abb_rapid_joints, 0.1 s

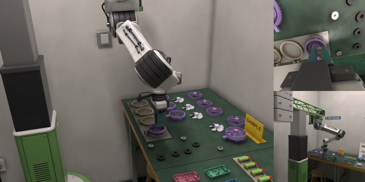R joints 90 79 -138 139 -137 71 -117, 459 -75 72, 0 0 -100, -1 -100 0, 23. Torso joints 530. Base. Camera 129 -1095 672, 20 90 -38, 97 -24 -4
MoveAbsJ [90.4,78.8,-138.5,139.2,-136.6,70.7,-117.2], vmax, fine, tool0;
g_MoveTo 22.9;
Set_torso [529.9];
Set_base [0.0,0.0,0.0];

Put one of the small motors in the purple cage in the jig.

MoveAbsJ [89.8,76.0,-139.6,139.6,-138.9,73.0,-115.4], vmax, fine, tool0;
g_MoveTo 18.0;
Set_base [0.1,0.0,0.0];
